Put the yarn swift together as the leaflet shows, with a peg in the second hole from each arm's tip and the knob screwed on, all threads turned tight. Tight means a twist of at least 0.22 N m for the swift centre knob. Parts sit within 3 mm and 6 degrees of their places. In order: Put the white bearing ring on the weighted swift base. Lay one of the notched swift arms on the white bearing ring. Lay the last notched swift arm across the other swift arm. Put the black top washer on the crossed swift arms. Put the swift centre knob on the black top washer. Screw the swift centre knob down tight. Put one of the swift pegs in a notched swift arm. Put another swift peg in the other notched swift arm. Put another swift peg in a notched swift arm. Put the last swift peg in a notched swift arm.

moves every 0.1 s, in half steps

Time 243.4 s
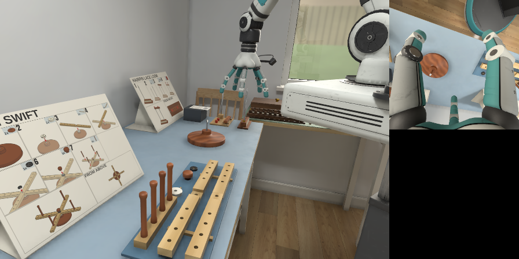C518 R553541508500600500418500442158t500410647i585472647m553573647r447573647l415472647e593412442

R503498499
R500484496t500504500i496501500m498497500r502497500l504501500
R496464491t500507500i493502500m496494500r504494500l507502500
R483448471t500510500i491503500m494492500r506492500l509503500
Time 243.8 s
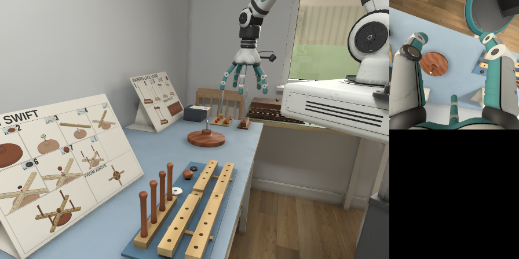C518 R552536507500600500418500442152t500416647i580474647m549568647r451568647l420474647e594411440

R465446444500504500500t500510500i491503500m494492500r506492500l509503500
R451444424498506499500t500508500i490503500m494492500r506492500l510503500
R442442415497508501500t500506500i490503500m494492500r506492500l510503500
R439442408497510501500t500505500i490504500m494491500r506491500l510504500
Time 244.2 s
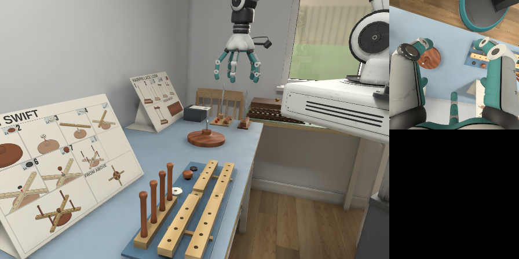C518 R540524491500600500416500446128t500426647i568478647m542558647r458558647l432478647e596407428

R436446405497510501500t500506500i490504500m494491500r506491500l510504500
R433454401497510501500t500507500i490504500m494491500r506491500l510504500
R433464399496512500500t500507500i490503500m493491500r507491500l510503500
R431480398496512500500t500508500i489503500m493491500r507491500l511503500
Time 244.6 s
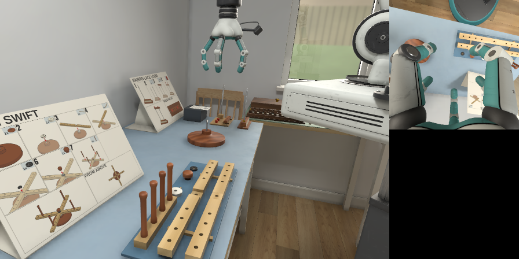C518 R527516472501600499412500453108t500434647i557482647m535548647r465548647l443482647e599405419

R430500399496512503500t500508500i489503500m493491500r507491500l511503500
R434528404496514503500t500509500i489504500m493491500r507491500l511504500
R441556412495514502500t500508500i489504500m493491500r507491500l511504500
R448580422496514500500t500509500i489504500m493490500r507490500l511504500
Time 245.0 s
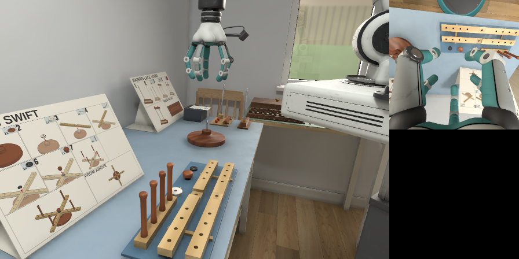C518 R511524450500600497407499463080t500445647i543486647m526536647r474536647l457486647e592406418

R454596432497514501500t500510500i494502500m497495500r503495500l507502500
R461604440496512503500t500511500i494502500m497495500r503495500l506502500
R468610448496512503500t500511500i496501500m497496500r503496500l504501500
R470614453496512503500t500506500
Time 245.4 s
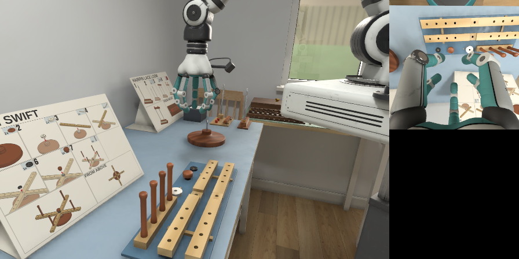C518 R502546437500600495404499472061t500459647i536489647m522530647r478530647l464489647e576412420

R470614453496512503500t500506500
R470614453499512502500t500503499i495501499m497497499r503497499l504501499
R470614453499512502500t500507498i491503497m495493497r505493497l509503497
R473608457498510504500t500502500i500500499m501501500r499501500l500500499
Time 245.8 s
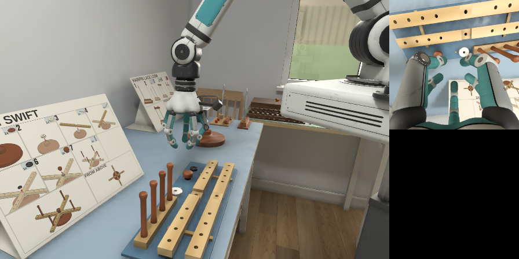C518 R495570427499600494402498480049t500465646i530490645m518525645r482525645l470490645e557423420

R475598461498508504500i503499501l497499501
R479586467499506502500m503504501r497504501
R482574473
R488558478499502502500i501500500
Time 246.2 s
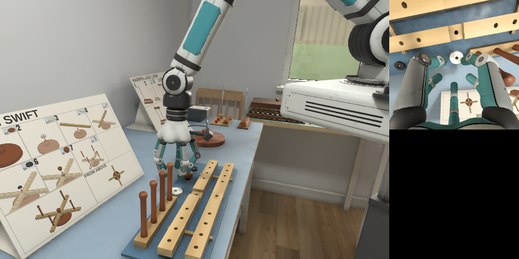C518 R490588421499600494401498483056t500464647i534489647m521529647r479529647l466489647e543436419

R494544486
R497526492
hold
R501500498
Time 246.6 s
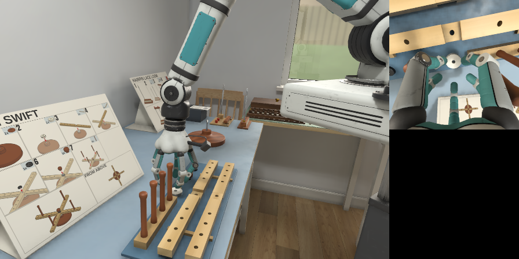C518 R489593419498600494401497484056t500464647i534489647m521529647r479529646l466489647e540441418

hold
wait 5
R504496500
hold
R504496500
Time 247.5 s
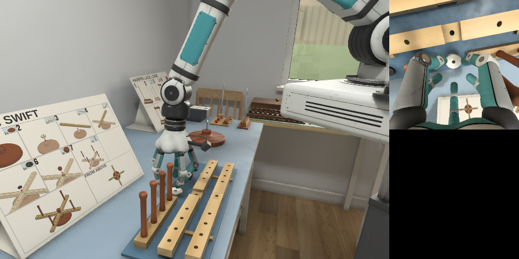C518 R489593419498600494401497484056t500464647i534489647m521529647r479529646l466489647e540441418

hold
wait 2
R503504499505510498500
R504512497508518497500
R504520497508518497500
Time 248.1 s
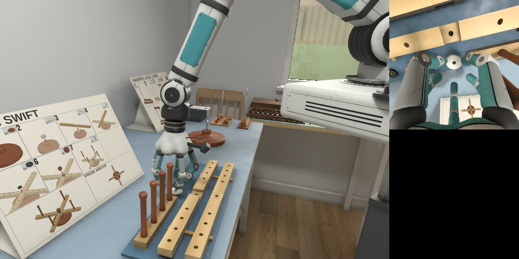C518 R489594419499600496401498488056t500464647i534489647m521529646r479529646l466489647e539442417

R504522497507514499500
R503522499504508500500
R504520500
R504512500
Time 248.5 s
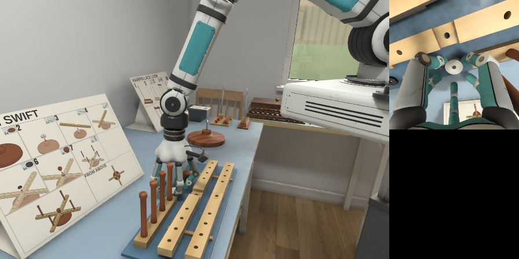C518 R490599419500600500400500497056t500464647i534489647m521529646r479529646l466489647e536446416

R502502501500500500500
R496496503
R493498505
R490498506
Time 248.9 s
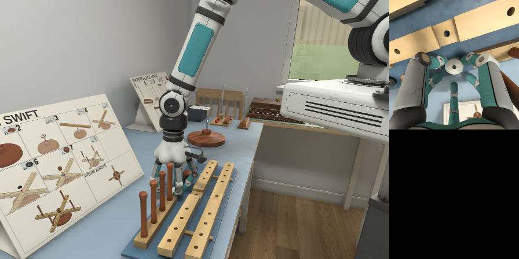C518 R489600420500600500400500497056t500464647i534489647m521529646r479529646l466489647e536447416

R491498509
R495498506
R496498503
R500498500
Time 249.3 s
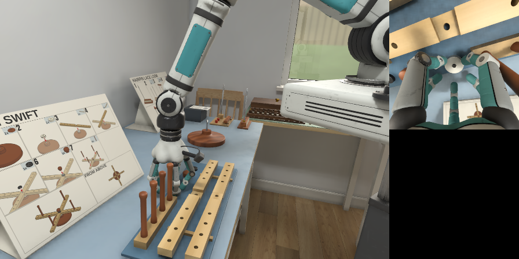C518 R487600421500600500400500497056t500464647i535489647m521529646r479529646l466489647e536447417

R506498496
R512502495
R513502493
R510502494
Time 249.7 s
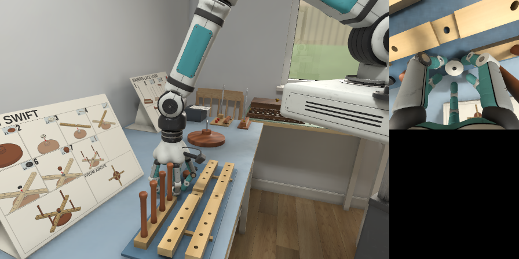C518 R488601420500600500400500497056t500464647i535489647m521529646r479529646l466489647e536447416

hold
R504498500
hold
R503498499t500502500i499500500m499499500r501499500l502501500
R504502497t500506500i495501500m497496500r503496500l506502500
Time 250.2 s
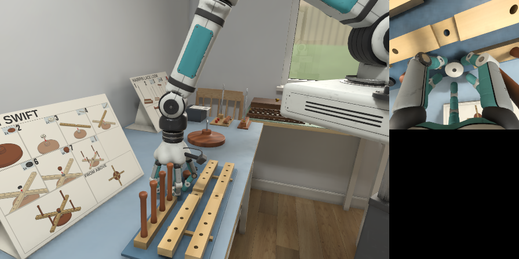C518 R489601420500600500400500497054t500465647i533489646m521529646r479529646l467489647e536447416

R506504496t500509500i492502500m495493500r505493500l509503500
R508504497t500508500i490503500m494491500r506491500
R505502498t500506500i496502500m497496500r503496500l506502500
Rt500505500i495502500m497496500r503496500l505502500
